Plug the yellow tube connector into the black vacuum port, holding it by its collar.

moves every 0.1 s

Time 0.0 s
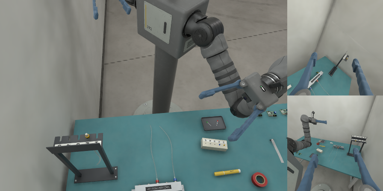C553 R470612435537540416412487455124e404611558 L548621321414519454450469581124e609689373

L500500500500500500460
L496502501500500499460
L489504502500500498460
L477508504499500497500
L463513506499500495500
L450518508499500493460
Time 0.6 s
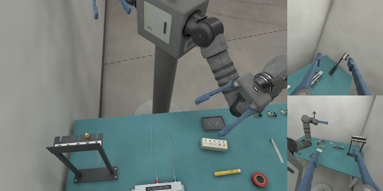C553 R470612435537540416412487455124e404611558 L544622321414521453449470581092e608689373

L441521509498500492460
L436523511498500491460e488498491
L433524512498501491460e486495488
L432524512498501491500e485491485
L431524512498501491462e485487482
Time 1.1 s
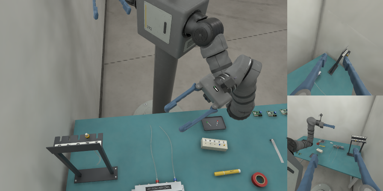C553 R470612435537540416412487455124e404611558 L521630325417530453446478581058e604687369

L431524512498500491500e482483479
L431524512498500490500e485474476
L431524512497500490500e485467473
L431524512497501490500e482461471
L431525511498501491500e474461471
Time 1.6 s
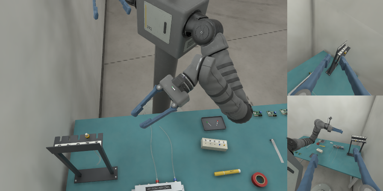C553 R470612435537540416412487455124e404611558 L491641330422540452444489582033e597677359

L432525511498501491500e463466473
L435524510498501491500e461463474
L439522510498501492500e464455475
L449518508498500493500e472453479
L462514505499500495500e480459485
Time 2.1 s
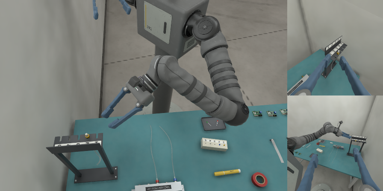C553 R470612435537540416412487455124e404611558 L466650334427548451443498582033e584661349

L476509502e487471491
L488505501500500498500
L495502500
hold
hold
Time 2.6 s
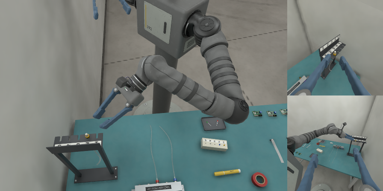C553 R470612435537540416412487455124e404611558 L460652335429550451443500582033e580654347

hold
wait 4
L495503497
L490505493e495501499
L483510488e491500499
L479512485e488500499
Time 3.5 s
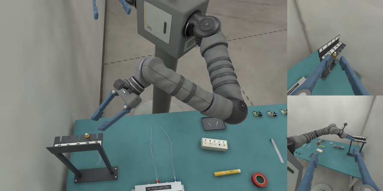C553 R470612435537540416412487455124e404611558 L458653333429550451443500582033e579654347

L478513484e487501499
L480512486e488501499
L482512488e489502500
L484511489e491502500
L485511490e491502500
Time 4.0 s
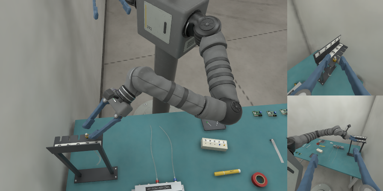C553 R470612435537540416412487455124e404611558 L450658328429550451443500582033e574654346

L487509491e493501500
L491507494
hold
hold
hold
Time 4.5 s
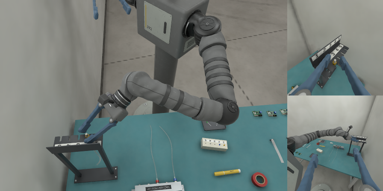C553 R470612435537540416412487455124e404611558 L447661326429550451443500582033e572654346

hold
L499501500500500500467
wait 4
L500500500
hold
hold
hold
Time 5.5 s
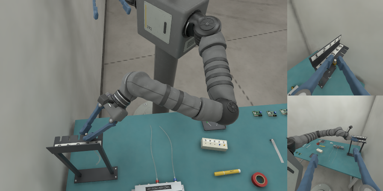C553 R470612435537540416412487455124e404611559 L447661326429550451443500582012e572654346

L499498507e501492498
L499497515e501482497
L501497526501499500500e502463494
L505501533503496499500e501446494
L516510532506490497500e501435495
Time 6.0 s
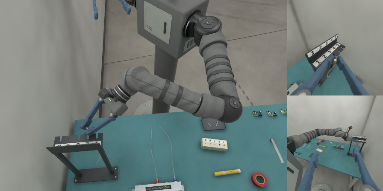C553 R470612435537540416412487455124e404611558 L447660332429550450442500582012e572646345

L527520527509485495500e499436498
L537530516511480494500e499449500
L542537507513478493500e499465501
L543543499513477493500e500482501
L543546493513477493500
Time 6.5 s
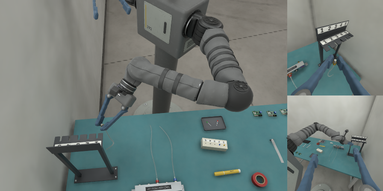C553 R470612435537540416412487455124e404611558 L459671339446562443425494565012e572628345

L544549488513477493500
L544552485513477493500
L544553482513477493500
L544554481513477494500
L545554480513477494500
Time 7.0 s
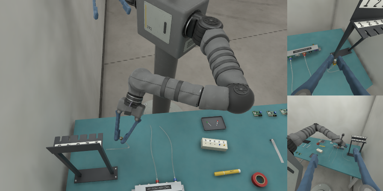C553 R470612435537540416412487455124e404611559 L474689334467574442409492541012e575632344

L545554481513478494500
L545553481513478494500e510514501
L544552482513478493500
L542549482512479494500
L538544484511481495500
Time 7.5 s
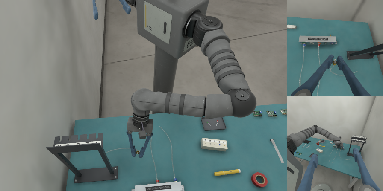C553 R470612435537540416412487455124e404611559 L493711325492587450400496508012e579638345

L531536488509484496500
L522527491507488497500
L513516494
L507508497
hold
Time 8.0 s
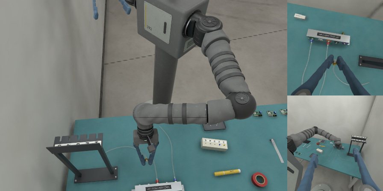C553 R470612435537540416412487455124e404611558 L502722322503591458400500492012e581642345

hold
hold
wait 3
L500503499502500500500
L500506497504500500500
L500512494509500501500
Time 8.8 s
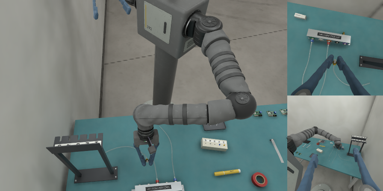C553 R470612435537540416412487455124e404611558 L502722322503591459400500492012e581642345

L500517492513500501500
L501523489517500501500
L501527488519500502500
L501529487521500502500
L501528487520499503500
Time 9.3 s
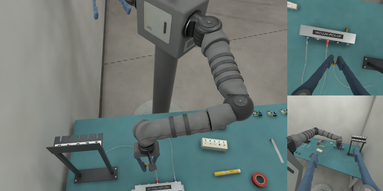C553 R470612435537540416412487455124e404611558 L502730318503597477400501492012e580646346

L500526488518499503500
L500523490514500503500
L500521492510500502500
L500519493506500501500
L500517494
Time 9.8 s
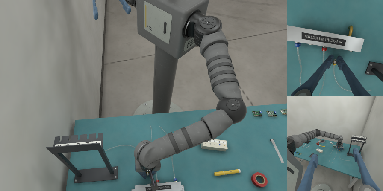C553 R470612435537540416412487455124e404611558 L502740314500600499400500492012e576651346

L501515495
L501511497
hold
hold
hold
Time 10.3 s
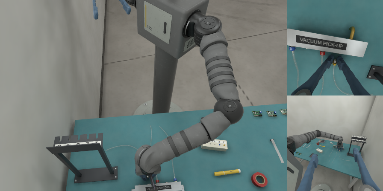C553 R470612436537540416412487455124e404611558 L502743312500600500400500491012e575653346

L500503500500500500510
L500503500500500500507
hold
hold
hold
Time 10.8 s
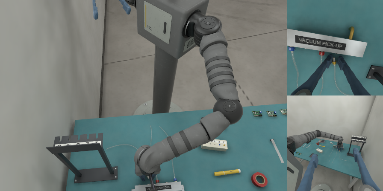C553 R469612436537540416412487455124e404611559 L502743312500600500400500492019e574653346

hold
hold
hold
hold
L502503502500498499500
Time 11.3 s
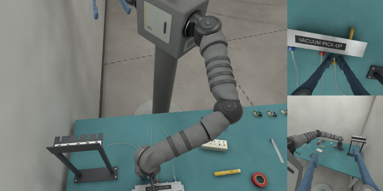C553 R470612435537540416412487455124e404611558 L502743312500600500400500492019e574653346

L501502503500495499500
L501502506500491500500
L500502509500487500500
L499501511500485500500
L498501513501484500500
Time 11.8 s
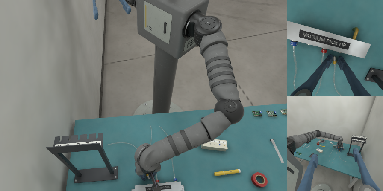C553 R470612435537540416412487455124e404611558 L502743314500600499402500480019e575653346

L497501511501486500500
L498501508501489500500
L499501505
hold
L500500503500498500500
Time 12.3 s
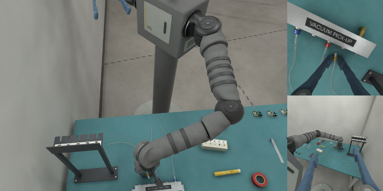C553 R470612435537540416412487455124e404611559 L502743316500600500406500467019e576654346

hold
L500500501
hold
hold
L500500499500500500490
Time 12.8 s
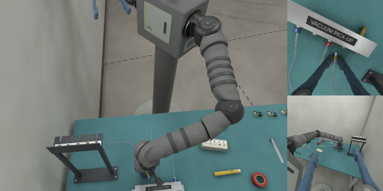C553 R470612435537540416412487455124e404611558 L502743317500600500406500466019e576654346

L500500499500500500490
L500500500500500500490
hold
L500500500500500500482
hold
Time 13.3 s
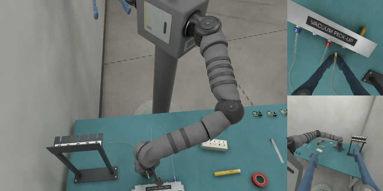C553 R470612435537540416412487455124e404611558 L502743317500600500406500466013e576654346

hold
hold
L500499499499502500500
L500497499498505500500
L501493498496509499500
L501490497495512499500
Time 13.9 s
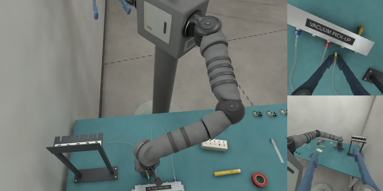C553 R470612435537540416412487455124e404611558 L502743317500600498405500470012e576653346

L502487496494515498500
L502487495494515498500
L501488494494514498500
L501491494495511499500
L501494492
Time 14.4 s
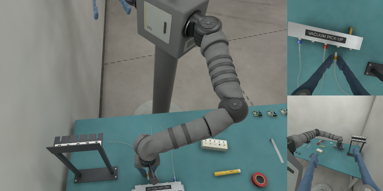C553 R470612435537540416412487455124e404611558 L502738314501599490401500489012e578650346

L501496490
hold
L500499495500501500500
L500500498
hold
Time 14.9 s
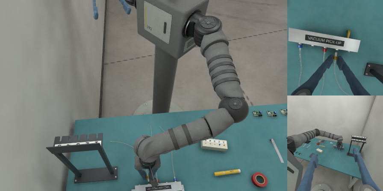C553 R470612435537540416412487455124e404611558 L503737312501599489400500492012e578649346

hold
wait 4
L500500498
L499500495
L499500493
L499500492
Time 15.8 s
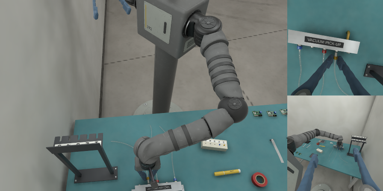C553 R470612435537540416412487455124e404611558 L502737311501599489400500492012e577649346

L500500492
L501500493
hold
L501500496
hold
hold
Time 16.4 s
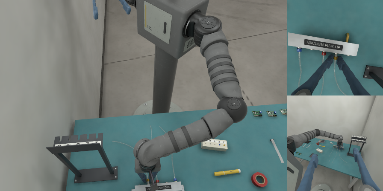C553 R470612436537540416412487455124e404611558 L502737309501599489400500492012e576649346

L500500497499500500510
L500500498499500500507
hold
hold
hold
L500500504
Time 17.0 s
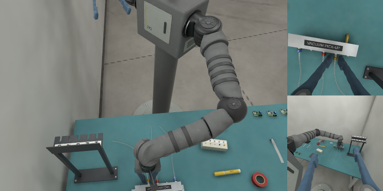C553 R470612435537540416412487455124e404611558 L502737308501599488400500492020e576649346

L500500509
L500500512
L500501513
L500501510
hold
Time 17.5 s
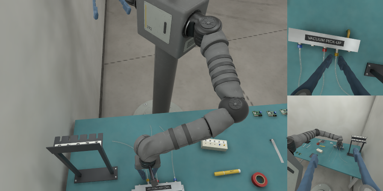C553 R470612435537540416412487455124e404611558 L502737312501599488400500492020e578649346

L500500503
hold
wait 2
L500500500501500500489
hold
hold
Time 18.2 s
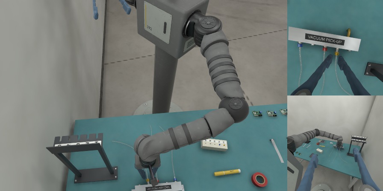C553 R470612435537540416412487455124e404611558 L503737313501599489400500492020e578649346

L500500500500500500500
hold
hold
L500500499
L500500496
L500500493
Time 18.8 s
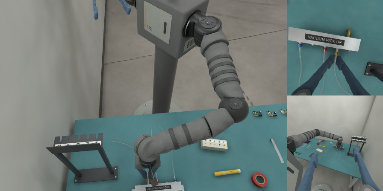C553 R470612435537540416412487455124e404611558 L503737313501599489400500492007e578650346

L500499492
L501499491
L502499489
L502499488
L502499487
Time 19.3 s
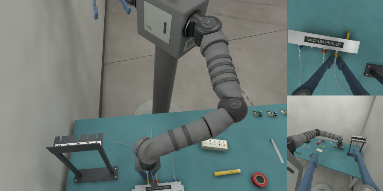C553 R470612436537540416412487455124e404611559 L502737311501600490400500492007e577650346

hold
L502500488
hold
hold
hold
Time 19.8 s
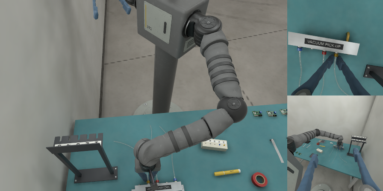C553 R470612436537540416412487455124e404611558 L503737310501600490400500492009e577650346

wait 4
L501500497
L500500501498500500510
hold
hold
hold
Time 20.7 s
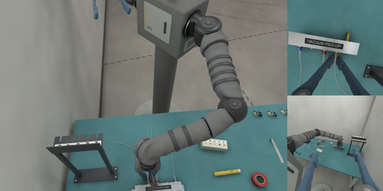C553 R470612435537540416412487455124e404611558 L503737310501599489400500492007e577650346

L500500500500500500500
L500500501
L500500500
L500500497
L501500494
L501500492
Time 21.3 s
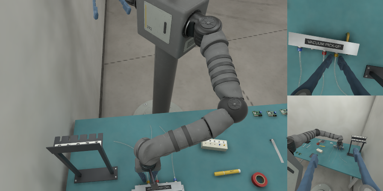C553 R470612435537540416412487455124e404611558 L503737309501599489400500492019e577650346

L501500491
hold
hold
hold
hold
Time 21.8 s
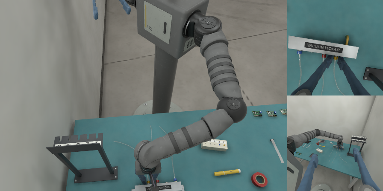C553 R470612435537540416412487455124e404611558 L503737307501599489400500492019e576650346

hold
L500500500500500500481
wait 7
L500500501
L500500503
hold
hold
hold
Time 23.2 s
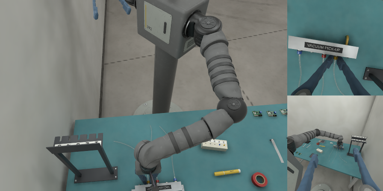C553 R470612435537540416412487455124e404611558 L503737307501599488400500492012e576650346

L500500503501500500510
hold
hold
L500500503500500500500
hold
L500494500
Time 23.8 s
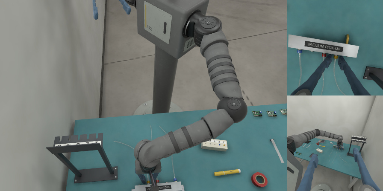C553 R470612435537540416412487455124e404611558 L503737308501599489400500492023e577650346

L500487500
L499476502498500500500
L499468506495500499500
L499460511489500499500e512478499
L499456517485500498500
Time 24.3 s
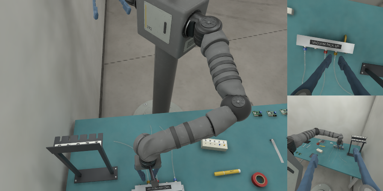C553 R470612435537540416412487455124e404611558 L503730309501599486400500492023e579645345

L499457519482500498500
L498460519483500498538
L499468516486499499500
L499476512489499499500
L499486507
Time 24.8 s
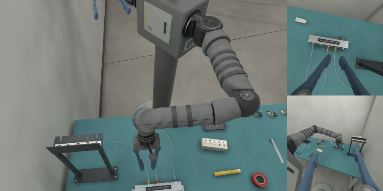C553 R470612435537540416412487455124e404611558 L502714316503593464400499491041e583638345

hold
L500497501
hold
hold
hold
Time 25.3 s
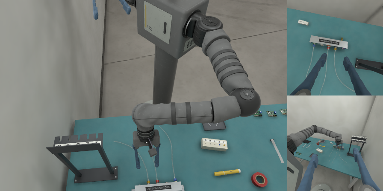C553 R470612435537540416412487455124e404611558 L502712317503592461400500491061e582637345

hold
hold
hold
hold
hold
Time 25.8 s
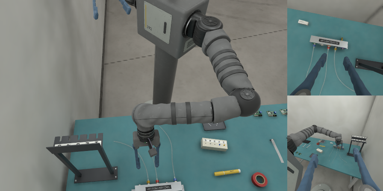C553 R470612435537540416412487455124e404611558 L502712317503592461400500491061e582637345

done
